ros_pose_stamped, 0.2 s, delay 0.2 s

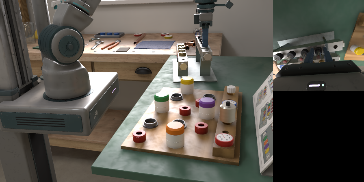R 498 366 137, 0 0 -100, 2 -100 0, 33. Base. Camera 484 -824 397, -21 91 -36, 98 21 -6
pose: {position: {x: 0.4978, y: 0.3661, z: 0.1367}, orientation: {x: -1.000, y: -0.009, z: -0.001, w: 0.000}}
gripper: {position: 0.0326}
base: {forward: 0.0000, left: 0.0000, turn_left: 0.000}

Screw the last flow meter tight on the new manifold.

pose: {position: {x: 0.4977, y: 0.3660, z: 0.1372}, orientation: {x: -0.893, y: -0.450, z: -0.001, w: 0.001}}
